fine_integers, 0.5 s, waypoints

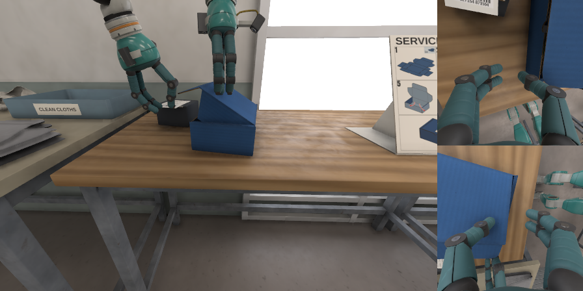R 568 -15 155, -17 -2 -99, -98 -4 17, 52, tips 0 -35 145, 12 34 147, -12 34 147. L 615 131 109, 18 -27 -95, -25 -94 22, 26, tips 0 22 145, 12 -21 147, -12 -21 147. Base. Head -1 26. Camera 192 -2 197, 90 -1 -44, -2 -100 0
56830,-1545,15464,21754,-20770,-1709,5208,0,-3489,14495,1152,3436,14662,-1152,3422,14655,61526,13134,10942,28545,-3326,3140,2556,0,2189,14525,1152,-2077,14694,-1152,-2078,14682,0,0,0,-165,4515

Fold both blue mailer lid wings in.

56573,-2779,16871,21767,-20741,-1737,5245,0,-3474,14590,1151,3527,14666,-1152,3370,14662,61571,13101,10899,28540,-3325,3134,2537,0,2194,14520,1152,-2090,14689,-1151,-2078,14676,-1,0,1,-160,4514
